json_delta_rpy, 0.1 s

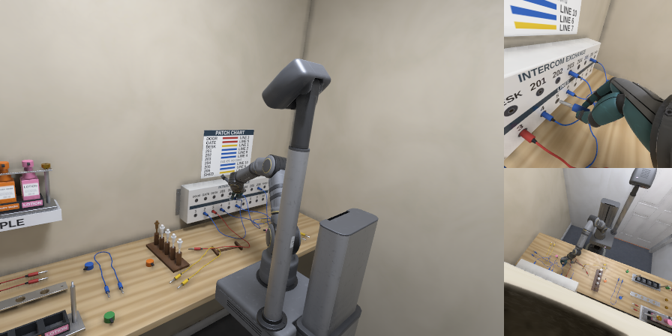R 591 -239 209, 51 -1 -86, 6 -100 4, 2, tips 14 29 104, 13 49 105, 6 38 53. Base. Camera -471 729 777, 68 -69 -26, -68 -72 11

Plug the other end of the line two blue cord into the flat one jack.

{"arm": {"position": {"x": 7.9, "y": 0.2, "z": -2.4}, "rotation": {"roll": 0.3, "pitch": -0.3, "yaw": -0.3}, "grip": 0.00}}
